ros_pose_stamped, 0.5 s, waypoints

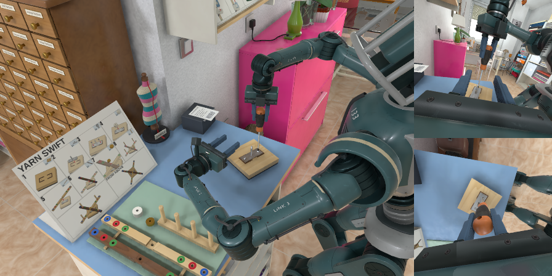R 443 6 204, 0 0 -100, -89 -46 0, 33. L 467 159 181, -9 -100 2, -100 9 0, 50. Base. Camera -50 834 909, 52 -57 -64, -77 -64 -6
right_pose: {position: {x: 0.4433, y: 0.0055, z: 0.2042}, orientation: {x: 0.854, y: -0.520, z: 0.001, w: 0.001}}
right_gripper: {position: 0.0328}
left_pose: {position: {x: 0.4665, y: 0.1595, z: 0.1808}, orientation: {x: 0.472, y: -0.516, z: 0.482, w: 0.528}}
left_gripper: {position: 0.0500}
base: {forward: 0.0000, left: 0.0000, turn_left: 0.000}

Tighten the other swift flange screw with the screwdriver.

right_pose: {position: {x: 0.4441, y: 0.0061, z: 0.2106}, orientation: {x: 0.765, y: -0.644, z: 0.000, w: 0.004}}
right_gripper: {position: 0.0002}
left_pose: {position: {x: 0.4667, y: 0.1599, z: 0.1808}, orientation: {x: 0.472, y: -0.516, z: 0.482, w: 0.528}}
base: {forward: -0.0001, left: 0.0000, turn_left: 0.000}
